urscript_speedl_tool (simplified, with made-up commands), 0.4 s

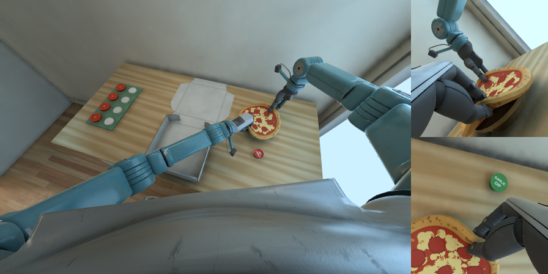R 321 546 446, -51 77 -38, 62 64 46, 1, tips 15 35 125, 21 50 126, 4 51 126. L 196 544 353, 46 82 34, -66 57 -49, 1, tips 15 -35 125, 21 -51 126, 4 -52 126. Base. Camera 1415, 0 88 47, 100 0 0

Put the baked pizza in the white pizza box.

right: speedl(in_tool([0.018, -0.132, -0.042, -0.01, -0.03, -0.04]), a=5)
right: rq_move(255)
right: set_thumb([0.000, 0.005, -0.001])
right: set_index([0.000, -0.003, -0.001])
right: set_middle([0.000, -0.001, -0.002])
left: speedl(in_tool([-0.009, -0.006, -0.137, -0.03, -0.02, -0.05]), a=5)
left: rq_move(255)
left: set_thumb([0.000, 0.000, 0.000])
left: set_index([0.000, 0.000, 0.000])
left: set_middle([0.000, 0.000, 0.000])
set_base([0.000, 0.000, 0.000])
